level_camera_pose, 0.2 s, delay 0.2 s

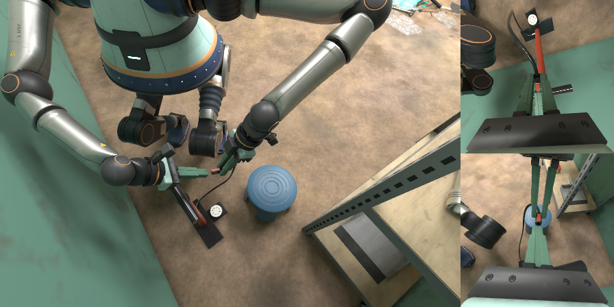R -98 577 234, 68 69 25, 35 -1 -94, 0. L -43 590 253, -47 87 -18, 34 -1 -94, 13. Camera 1117, -3 89 46, 100 3 0
R476644309568569525535499406000 L489647313453587482534499406013

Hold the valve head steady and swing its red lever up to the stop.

R479645310568569525535499406000 L489647313454587482535499406000
